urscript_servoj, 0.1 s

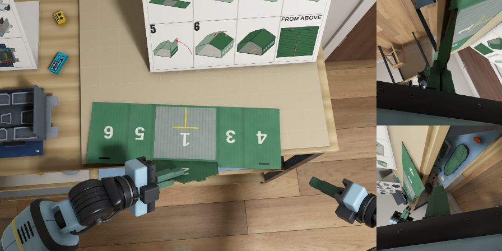R joints 14 36 45 108 -92 86 -147, 402 -494 25, 61 51 -60, -43 -42 -80, 0. L joints 86 9 -68 92 -113 45 -55, 494 -184 68, 12 -86 -49, 78 -22 59, 2. Torso joints 361. Base. Camera 380 -163 991, 23 -8 -97, -24 -97 2
servoj([0.2359, 0.6340, 0.7878, 1.8784, -1.6093, 1.5002, -2.5683]) # right
rq_move(255) # right
servoj([1.4972, 0.1531, -1.1916, 1.6091, -1.9706, 0.7800, -0.9671]) # left
rq_move(251) # left
set_torso([0.361])
set_base([0.000, 0.000, 0.0000])

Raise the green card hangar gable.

servoj([0.2406, 0.6240, 0.7650, 1.8687, -1.6236, 1.4830, -2.5813]) # right
servoj([1.5503, 0.0750, -1.1742, 1.4923, -1.8349, 0.8832, -0.9381]) # left
rq_move(254) # left
